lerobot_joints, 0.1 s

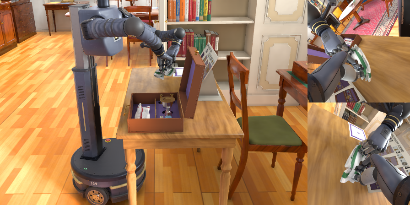R joints 101 30 -120 120 67 -30 30, 407 8 157, 0 1 -100, 31 95 1, 0, tips 15 35 124, 24 50 125, 6 50 126, -10 43 56, -22 42 51. L joints 48 43 -51 108 93 -83 -54, 423 116 157, 0 -1 -100, 30 95 -1, 0, tips 14 -35 125, 24 -48 125, 7 -51 126, -10 -43 56, -22 -42 51. Torso joints 700. Base. Camera 854 -1825 742, -25 89 -39, 97 26 -2
{"right_j1.pos": 100.8, "right_j2.pos": 30.1, "right_j3.pos": -119.6, "right_j4.pos": 119.9, "right_j5.pos": 66.7, "right_j6.pos": -29.7, "right_j7.pos": 30.2, "right_grip.pos": 0, "right_thumb_x.pos": 15.1, "right_thumb_y.pos": 35.0, "right_thumb_z.pos": 124.4, "right_index_x.pos": 23.9, "right_index_y.pos": 49.6, "right_index_z.pos": 125.2, "right_middle_x.pos": 6.2, "right_middle_y.pos": 49.6, "right_middle_z.pos": 125.9, "right_ring_x.pos": -10.0, "right_ring_y.pos": 43.1, "right_ring_z.pos": 55.8, "right_little_x.pos": -21.7, "right_little_y.pos": 41.7, "right_little_z.pos": 50.9, "left_j1.pos": 47.6, "left_j2.pos": 42.5, "left_j3.pos": -50.7, "left_j4.pos": 108.2, "left_j5.pos": 93.5, "left_j6.pos": -83.2, "left_j7.pos": -53.9, "left_grip.pos": 0, "left_thumb_x.pos": 14.3, "left_thumb_y.pos": -35.0, "left_thumb_z.pos": 125.3, "left_index_x.pos": 24.1, "left_index_y.pos": -48.4, "left_index_z.pos": 125.1, "left_middle_x.pos": 6.6, "left_middle_y.pos": -51.3, "left_middle_z.pos": 125.7, "left_ring_x.pos": -10.1, "left_ring_y.pos": -43.3, "left_ring_z.pos": 55.8, "left_little_x.pos": -21.9, "left_little_y.pos": -41.6, "left_little_z.pos": 50.7, "t1.pos": 700.1, "forward.pos": 0.0, "left.pos": 0.0, "turn_left.pos": 0.0}

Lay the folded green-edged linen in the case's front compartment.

{"right_j1.pos": 100.8, "right_j2.pos": 30.0, "right_j3.pos": -119.5, "right_j4.pos": 120.0, "right_j5.pos": 66.7, "right_j6.pos": -29.8, "right_j7.pos": 30.3, "right_grip.pos": 0, "right_thumb_x.pos": 16.4, "right_thumb_y.pos": 46.5, "right_thumb_z.pos": 120.9, "right_index_x.pos": 22.2, "right_index_y.pos": 45.4, "right_index_z.pos": 123.3, "right_middle_x.pos": 5.8, "right_middle_y.pos": 43.6, "right_middle_z.pos": 122.6, "right_ring_x.pos": -10.4, "right_ring_y.pos": 42.7, "right_ring_z.pos": 55.7, "right_little_x.pos": -21.1, "right_little_y.pos": 40.9, "right_little_z.pos": 51.6, "left_j1.pos": 47.6, "left_j2.pos": 42.7, "left_j3.pos": -50.7, "left_j4.pos": 108.3, "left_j5.pos": 93.5, "left_j6.pos": -83.2, "left_j7.pos": -53.9, "left_grip.pos": 0, "left_thumb_x.pos": 16.2, "left_thumb_y.pos": -50.7, "left_thumb_z.pos": 120.6, "left_index_x.pos": 22.5, "left_index_y.pos": -42.6, "left_index_z.pos": 122.5, "left_middle_x.pos": 5.8, "left_middle_y.pos": -44.8, "left_middle_z.pos": 122.3, "left_ring_x.pos": -10.2, "left_ring_y.pos": -43.0, "left_ring_z.pos": 55.7, "left_little_x.pos": -21.5, "left_little_y.pos": -41.3, "left_little_z.pos": 51.0, "t1.pos": 700.2, "forward.pos": 0.0, "left.pos": 0.0, "turn_left.pos": -6.0}
